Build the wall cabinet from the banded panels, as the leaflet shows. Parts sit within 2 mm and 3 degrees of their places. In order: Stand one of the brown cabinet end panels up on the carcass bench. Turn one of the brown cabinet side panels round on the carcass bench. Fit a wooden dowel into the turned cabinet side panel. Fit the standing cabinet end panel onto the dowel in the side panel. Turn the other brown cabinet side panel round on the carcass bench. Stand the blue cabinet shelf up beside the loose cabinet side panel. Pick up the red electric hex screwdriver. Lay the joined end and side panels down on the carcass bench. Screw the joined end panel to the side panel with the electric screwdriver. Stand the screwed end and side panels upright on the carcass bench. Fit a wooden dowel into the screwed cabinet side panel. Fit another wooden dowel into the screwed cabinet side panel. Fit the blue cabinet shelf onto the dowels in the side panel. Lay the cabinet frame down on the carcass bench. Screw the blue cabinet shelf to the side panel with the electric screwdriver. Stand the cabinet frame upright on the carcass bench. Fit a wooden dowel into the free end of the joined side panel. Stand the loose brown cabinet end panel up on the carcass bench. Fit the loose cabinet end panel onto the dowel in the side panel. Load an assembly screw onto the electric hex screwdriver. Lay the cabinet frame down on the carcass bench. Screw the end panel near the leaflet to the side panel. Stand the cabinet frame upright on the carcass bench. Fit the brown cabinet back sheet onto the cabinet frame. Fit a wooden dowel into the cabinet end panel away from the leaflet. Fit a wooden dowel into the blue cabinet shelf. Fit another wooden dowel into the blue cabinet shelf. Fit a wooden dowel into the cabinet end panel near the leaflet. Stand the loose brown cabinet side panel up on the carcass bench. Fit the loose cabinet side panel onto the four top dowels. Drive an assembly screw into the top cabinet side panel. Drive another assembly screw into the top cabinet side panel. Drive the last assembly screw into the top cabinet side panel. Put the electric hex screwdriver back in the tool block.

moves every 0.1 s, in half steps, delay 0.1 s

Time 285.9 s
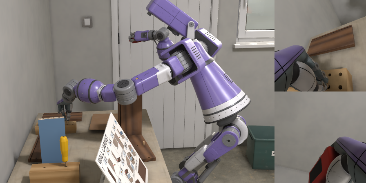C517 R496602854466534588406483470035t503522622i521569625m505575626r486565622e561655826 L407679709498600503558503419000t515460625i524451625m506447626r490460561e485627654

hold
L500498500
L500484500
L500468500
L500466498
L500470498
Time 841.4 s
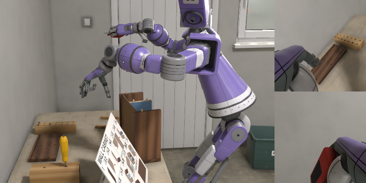C517 R466586813444534575417484446033t496521621i521565624m503574626r484567622e560612831 L450629650503600500597497477096t515512623i524396625m507393626r490460566e533585596

L408512540500468506500
L412510539500470506500
L421510535500472506500
L441508526499478504500
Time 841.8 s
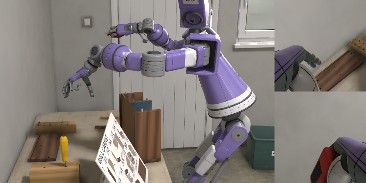C517 R466586813444534575417484446033t496521621i521565624m503574626r484567622e559612831 L430631659499600501600501500096t515512623i524396625m507393626r490460566e515584608

L461506516499486503500
L479502508
L494502502499498503500
hold
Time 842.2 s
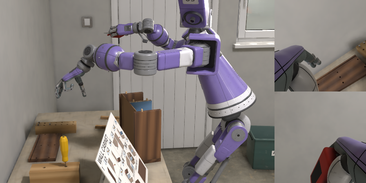C517 R466586813444534575417484446033t496521621i521565624m503574626r484567622e559612831 L422632662498600500600502509096t515512623i524396625m507393626r490460566e507585617

hold
hold
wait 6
B507501500
B520505499
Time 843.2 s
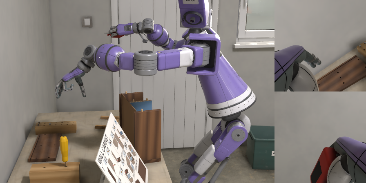C517 R466586813444534575417484446033t496521621i521565624m503574626r484567622e559612831 L423633662497600500600503509096t515512623i524396625m507393626r490460566e507585616

B535508498
B546511497
B550512497
B548511497
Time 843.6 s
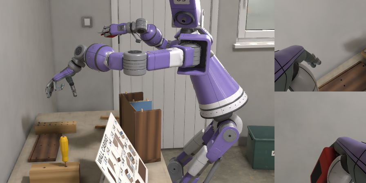C517 R453586813444534576417483446033t496521621i521565624m503574626r484567622e546612830 L408632662497600500600503509096t515512623i524396625m507393626r490460566e493585616

B540509498
B526506498
hold
hold
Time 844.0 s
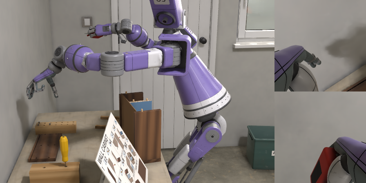C517 R434587812445535576417484447033t496521621i521565624m503574626r484567622e529612829 L389633662498600500600502508096t515512623i524396625m507393626r490460566e474585615

hold
hold
hold
hold
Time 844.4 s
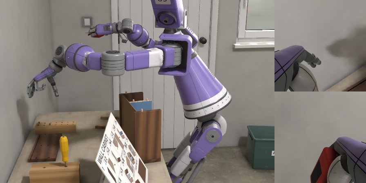C517 R436586813445534576417483447033t496521621i521565624m503574626r484567622e529612829 L391632663497600500600503508096t515512623i524396625m507393626r490460566e474585616

hold
hold
hold
hold
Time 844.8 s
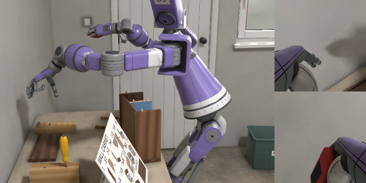C517 R436586812445534576417483447033t496521621i521565624m503574626r484567622e529612829 L390632662497600500600503508096t515512623i524396625m507393626r490460566e474585615

hold
hold
hold
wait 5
L500520500
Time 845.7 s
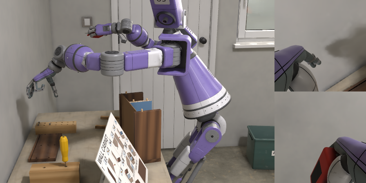C517 R436586812445534576417484447033t496521621i521565624m503574626r484567622e529612829 L390633662497600500600503508096t515512623i524396625m507393626r490460566e474585615

L500544500
L499568498
L497584499
L499596498
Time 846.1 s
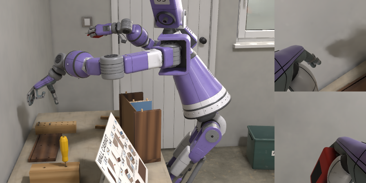C517 R436586812445534576417484447033t496521621i521565624m503574626r484567622e529612829 L390644662497600500600503508096t515512623i524396625m507393626r490460566e474589616

L499600498e495534510
L499598498
L500596500
L500592500
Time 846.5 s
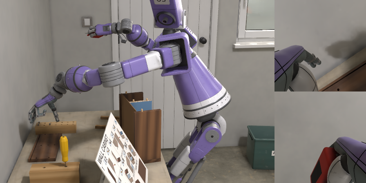C517 R436586812445534576417484447033t496521621i521565624m503574626r484567622e529612829 L389666662497600500600503508096t515512623i524396625m507393626r490460566e473597618

L500586500
L500562500
L500542500e495514515
L500518500
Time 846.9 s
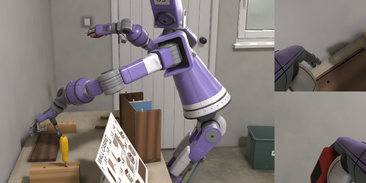C517 R436586812445534576417484447033t496521621i521565624m503574626r484567622e529612829 L389682662497600500600503508096t515512623i524396625m507393626r490460566e472606622

L500504500
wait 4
L502500499
hold
L502500499
hold
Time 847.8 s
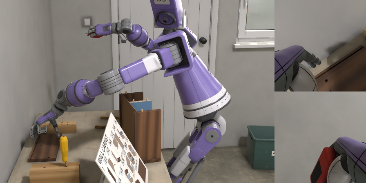C517 R436586812445534576417484447033t496521621i521565624m503574626r484567622e529612829 L389683662497600500600503508096t515512623i524396625m507393626r490460566e472606623

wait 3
Li500498499
Lt500504499i499493497m499498499r500500502
Lt499512495i499484492m499491495r499497518
Lt499518490i498478487m498483489r497471544
Lt499518487i498480486m498481486r496434543
Lt503513488i499485487m498487489r498420519
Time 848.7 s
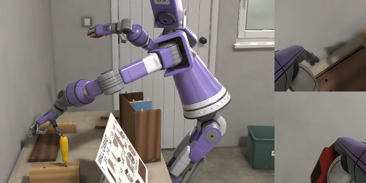C517 R436586812445534576417484447033t496521621i521565624m503574626r484567622e529612829 L390683662497600500600503508096t514524618i522385620m506384620r489455589e472606623

Li500490490m499492493r501444497
Lt500502497i500497496r502476492
Li500500499r501488493
L499502498t498497503i500507505m500504503r500500502
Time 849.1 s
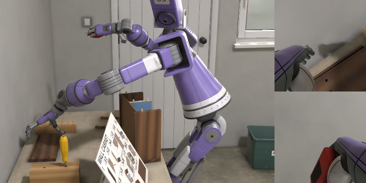C517 R436586812445534576417484447033t496521621i521565624m503574626r484567622e529612829 L390683662497600500600503508096t517537606i521369607m504370609r488377609e472606623

L499516498500498500500t500495505i500506505m500505505
L500528500i500505504m500505504
L498534501t500496503i500505504m500505504r500504503
L498534501t500496502m500505503
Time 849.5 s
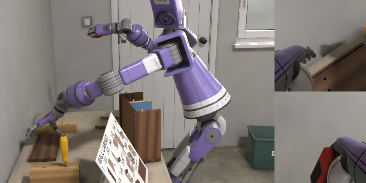C517 R436586812445534576417484447033t496521621i521565624m503574626r484567622e529612829 L389687662497600500600503509096t515532611i521376612m504374613r488376611e472608624

L498530501t500497502
L500528500t500497502
L500524500500500500500
L499520498t500496502i500505502m500502501
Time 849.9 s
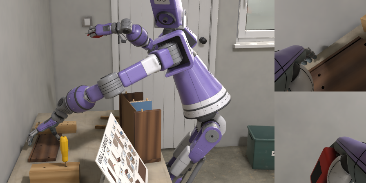C517 R436586812445534576417484447033t496521621i521565624m503574626r484567622e529612829 L389694662497600500600503509096t515528614i521379615m504379616r488379613e471612627

L500512500t500500501i500501500m500500501
Lt500501500i500499500
Lm500499500
hold
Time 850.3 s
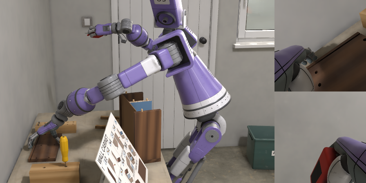C517 R436586812445534576417483447033t496521621i521565624m503574626r484567622e529612829 L389697662497600500600503509096t515527615i521380615m504379617r488379613e471614629

Lt500497501i500503502m500503502r500502502
L500502500t500494503i500504502m500503501
L500506500t500498501i500502501m500502501
L500508500t500494503i500504502m500502501
L500506500t500501499i500499500m500500501
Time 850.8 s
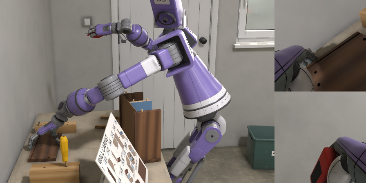C517 R436586812445534576417484447033t496521621i521565624m503574626r484567622e529612829 L389697662497600500600503509096t515523617i521383617m504382618r488381614e471614629

L500506500t500497501i500502501m500501500r500506504
L500508500t500502499i500498499m500499500r499500500
L502508499t500502499
L502510499t500502499r500497498
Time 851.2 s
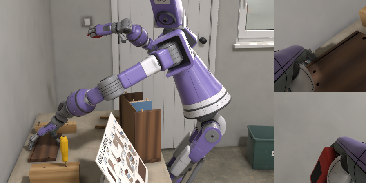C517 R436586812445534576417483447033t496521621i521565624m503574626r484567622e529612829 L389698662497600500600503509096t515524616i521383617m504382618r487383616e471615630

hold
L502500499
hold
hold
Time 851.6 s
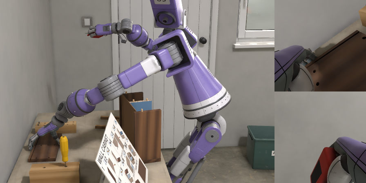C517 R436587812445534576417484447033t496521621i521565624m503574626r484567622e529612829 L389698662498600500600502509096t515525615i521382617m504381618r488381615e471615630

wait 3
Lt500497502i500505503m500506503r500506504
Lt500495503
Li500505503m500506503r500507504
Li500499500m500506504r500507503
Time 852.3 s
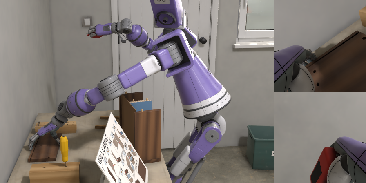C517 R436586812445534576417483447033t496521621i521565624m503574626r484567622e529612829 L389698662497600500600503509096t515524616i521385619m504383620r488385618e471615629

Lt500498501m500506503r500504502
Lt500501499m500507503r500501500
Lm500508503
hold
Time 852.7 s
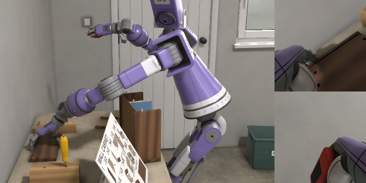C517 R436586812445534576417483447033t496521621i521565624m503574626r484567622e529612829 L389698662496600500600504509096t515523617i521385619m504385622r488389620e471615629

Lm500508503
Lm500509503
hold
Lm500509502
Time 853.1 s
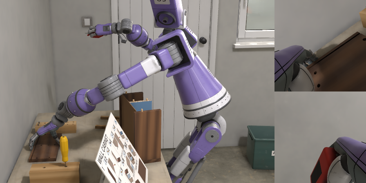C517 R436586812445534576417483447033t496521621i521565624m503574626r484567622e529612829 L388697662496600500600504509096t515524616i521385619m503386623r488389619e471615629

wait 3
Lt500496502i500505502m501504501
Lt500488505i500510504m501507501r500502501
Lt501479507i499514505m500510502r500503501
Lt501478506i499514504m500512502r500504501
Lt501478506i499515505m500512503r500505501
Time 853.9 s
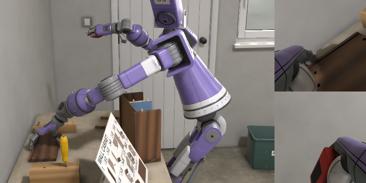C517 R436586812445534576417483447033t496521621i521565624m503574626r484567622e529612829 L389697662496600500600504509096t515520618i521388621m504388623r488389619e471615629

L504508499t500478506
Lr500504501
Lt499479505
L504506499
L502498499499500498500
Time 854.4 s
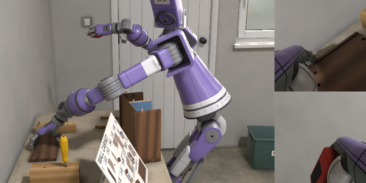C517 R436586813445534576417483447033t496521621i521565624m503574626r484567622e529612829 L389697662496600500600504509096t515519619i521387621m504388623r487389619e471615629

L502492499t499480505i500517505m500513502
L500484500500500500500
L498482501501500502500
Lt497480505
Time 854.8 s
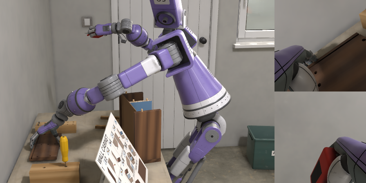C517 R436586812445534576417484447033t496521621i521565624m503574626r484567622e529612829 L389696662497600500600503509096t516519619i521388621m503389624r487389619e472614628

L500492500
hold
L500496500
L500492500
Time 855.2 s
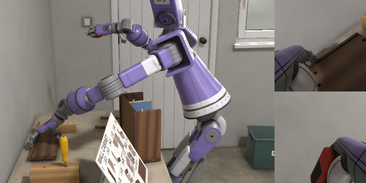C517 R436586812445534576417484447033t496521621i521565624m503574626r484567622e529612829 L389694662496600500600504509096t515520619i521388621m503389624r487389619e472613627

L498478501
L497462499t497480505m501511502r501505502
L500452500
L504442499498502501500
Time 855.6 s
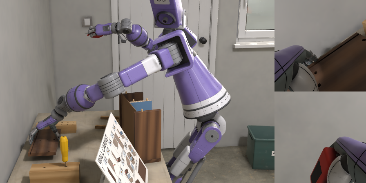C517 R436586812445534576417484447033t496521621i521565624m503574626r484567622e529612829 L389689662496600500600504509096t515520619i521388621m504389624r488389619e472611626

L508430493494506500500
L515428484489510500500e509456467
L524434474480518499500t497481505r500506502e515454462
L531440464476522499500e521460460
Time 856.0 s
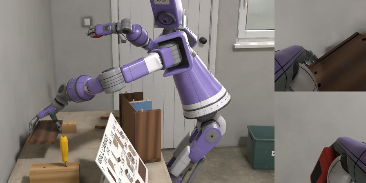C517 R436586812445534576417483447033t496521621i521565624m503574626r484567622e529612829 L391675659495600494600505503096t515520619i521388621m504389624r488389619e473604620

L534442461474524499500e527462458
L535444463474524499500
L535444463474524499500
L533444464474524499500
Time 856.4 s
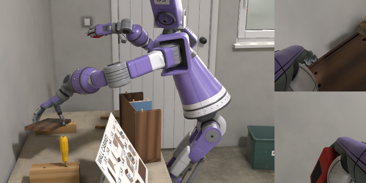C517 R436586812445534576417484447033t496521621i521565624m503574626r484567622e529612829 L398662651493597475599503484096t515520619i521389621m504390624r488390620e479596610

L534444461474526499500
L535444463474524499500
L535444463474524499500
L535444463476524499500
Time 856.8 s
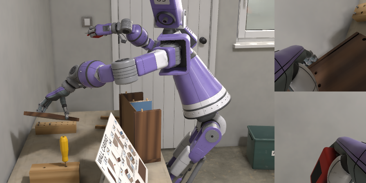C517 R436586812445534576417484447033t496521621i521565624m503574626r484567622e529612829 L406650642486590458594498465096t515520619i521389621m504390624r488390620e487590603

L534444461476522499500
L533446462474522499500
L535446463474524499500t497481504i500515504r501506502
L531452469478522500500
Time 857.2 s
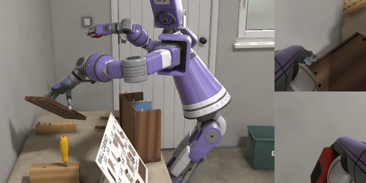C517 R436586812445534576417484447033t496521621i521565624m503574626r484567622e529612829 L413637632477581445586490449096t515520619i521389621m504390624r488390620e497587596

L522462474483516500500
L515476484489510500500t496483504m499511502r500508502
L506488493494504500500
hold
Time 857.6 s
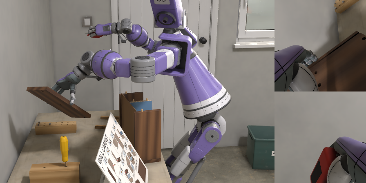C517 R436586812445534576417484447033t496521621i521565624m503574626r484567622e529612829 L417630627471574440580484442096t516519619i521388621m504389624r488390620e505586592

hold
hold
L502498499
B500497500
B499493500
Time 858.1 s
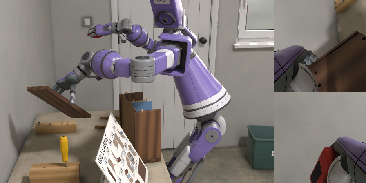C517 R436586812445534576417484447033t496521621i521565624m503574626r484567622e529612829 L417630627471574439580483442096t516520619i521389621m504390624r488390620e504586592

B498488500
B498485500
B497481501
B497478501
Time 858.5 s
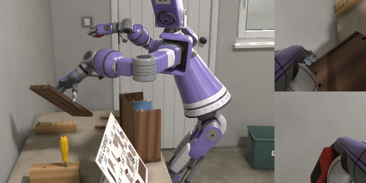C517 R437586818445534576417484447033t496521621i521565624m503574626r484567622e530612833 L419630633471574439580483442096t516520619i521389621m504390624r488390620e506586596

Lt495484504i501516505 B497475501
B496473500
B496470500
B496468501
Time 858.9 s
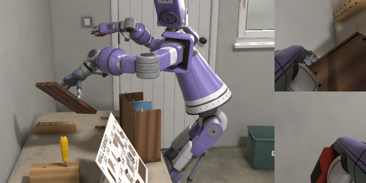C517 R441587829445534576417484447033t496521621i521565624m503574626r484567622e534612844 L422630643471574439580483442096t516520619i522389621m504390624r488390620e510586607

B495466501
B495465501
B495463501
B495462501
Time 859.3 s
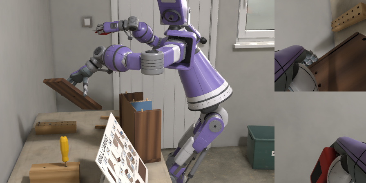C517 R445586843445534576417484447033t496521621i521565624m503574626r484567622e538612858 L428630658471574439580483442096t516520619i522389621m504390624r488390620e514586621

B495462501
B495462501
B495463501
B495464500
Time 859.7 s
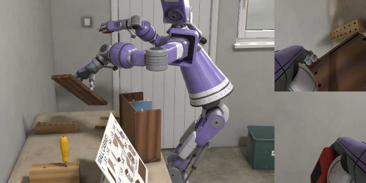C517 R450586859444534576417484447033t496521621i521565624m503574626r484567622e542612874 L433630674471574439580483443096t516520619i522389621m504390624r488390620e520586637

B495466500
B495468501
B495469501
B496471501
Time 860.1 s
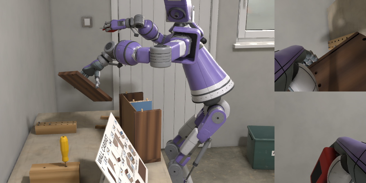C517 R454586873444534576417484446033t496521621i521565624m503574626r484567622e547612889 L438630688472574439580483443096t516520619i522389621m504390624r488390620e525586652

B497474501
B497478500
B497481500
B498484500
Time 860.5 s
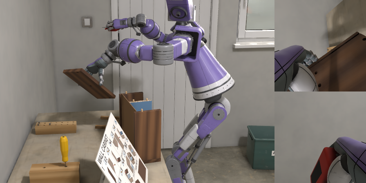C517 R457587884444534575417483446033t496521621i521565624m503574626r484567622e550612900 L441630699472574439580483443096t516520619i522389621m504390624r488390620e528586663

B499488501
B499492500
hold
hold
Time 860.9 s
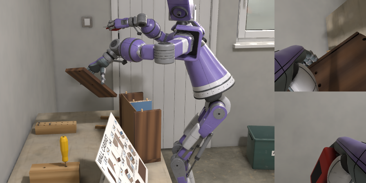C517 R459587889444534575417483446033t496521621i521565624m503574626r484567622e552612906 L442630703472574439580483443096t516520619i522389621m504390624r488390620e530586668

hold
hold
hold
hold
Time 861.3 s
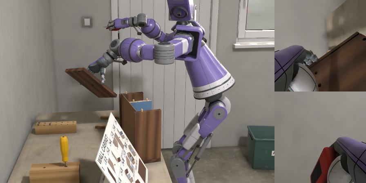C517 R459587888444534576417484446033t496521621i521565624m503574626r484567622e552612906 L442630703472574439580483443096t516520619i522389621m504390624r488390620e530586668

hold
L495502493493508498500
L487504488485516495500
L482506481482520492500t495484504i499516505m500511502r501508503
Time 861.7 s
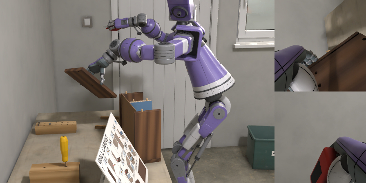C517 R459586888444534576417484446033t496521621i521565624m503574626r484567622e552612906 L441631702470572437578480440096t516520619i522389621m504390624r488390620e530586668

L479506478478524493500
L478508476476526492500
L478508476478526491500r500510503
L476508475478526491500
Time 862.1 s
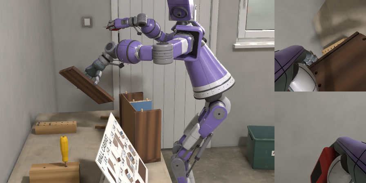C517 R459586888444534576417484446033t496521621i521565624m503574626r484567622e552612906 L436632696462563432564465432096t516520619i521389621m504390624r488390620e528586669

L476508475476526492500
L478510474475528490500
L478508476476528492500
L478508474476526492500
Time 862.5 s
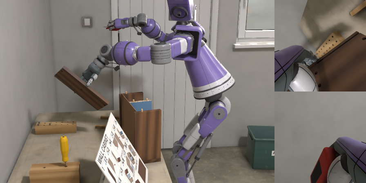C517 R459586888444534576417484446033t496521621i521565624m503574626r484567622e552612906 L430634691452554430546448428096t516520619i521389621m504390624r488390621e526586670

L478508474476526492500
L480508473476526492500
L478508474476528492500
L478508474476528492500
